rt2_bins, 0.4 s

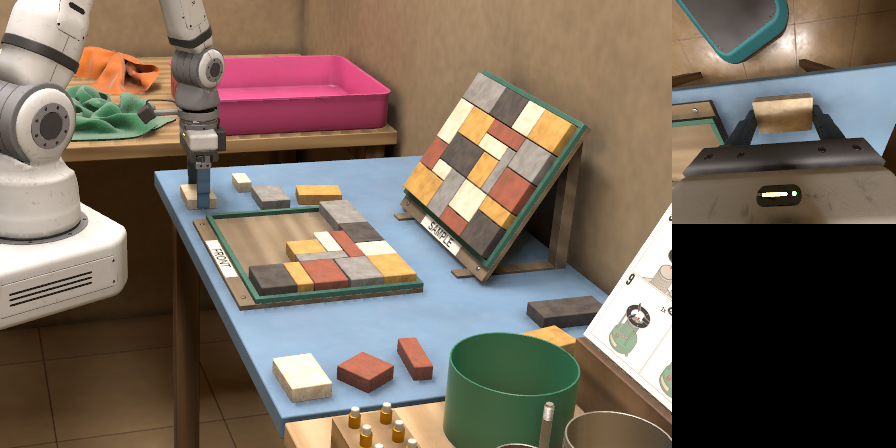R 409 64 17, 1 0 -100, 43 90 0, 76. Camera -619 -1353 661, 64 67 -37, 73 -68 5

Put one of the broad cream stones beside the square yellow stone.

0 124 116 158 128 128 128 99
